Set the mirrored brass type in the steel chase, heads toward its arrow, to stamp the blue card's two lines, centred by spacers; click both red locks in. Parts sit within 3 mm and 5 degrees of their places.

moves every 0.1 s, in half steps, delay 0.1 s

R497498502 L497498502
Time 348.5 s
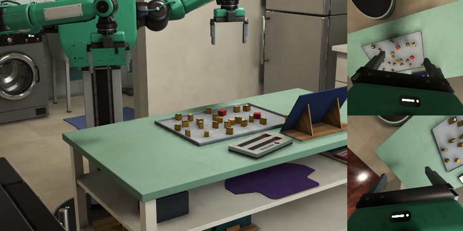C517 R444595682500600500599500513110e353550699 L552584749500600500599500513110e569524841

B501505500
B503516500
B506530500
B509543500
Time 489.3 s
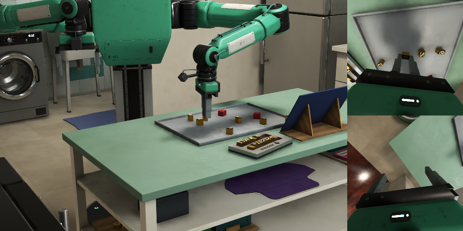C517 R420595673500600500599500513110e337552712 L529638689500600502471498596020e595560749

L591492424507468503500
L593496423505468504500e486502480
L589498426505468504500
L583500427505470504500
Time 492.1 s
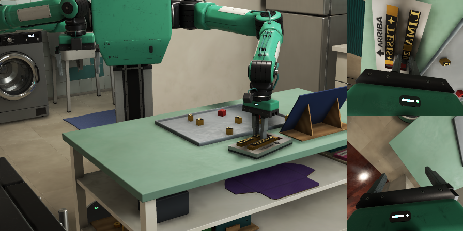C517 R421595673500600500599500513110e337552712 L568647653500600501430500571020e588566741

L497500500
hold
hold
L497500500498500501514
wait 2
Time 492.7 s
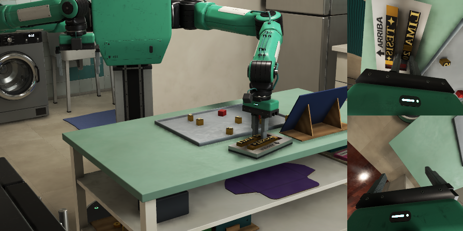C517 R421595673500600500599500513110e338552712 L568647653500600500430500571033e587566741

hold
hold
hold
L500484503
L500460503
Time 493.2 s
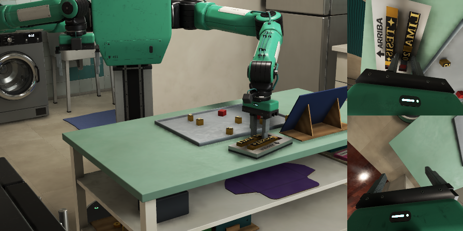C517 R421595673500600500599500513110e337552712 L568647653500600500430500571034e587566741

L504436512499514498500
L513418525499538498500
L523424540500562500500e528466534
L527450549501578502500e531474537
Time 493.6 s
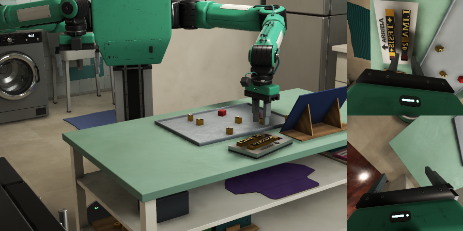C517 R420595673500600500599500513110e337552712 L570632656500600499445501583034e591561745

L530478554502586499500
L532494553502588499500
L532498553500588500500
L531498554501590502500e528500547
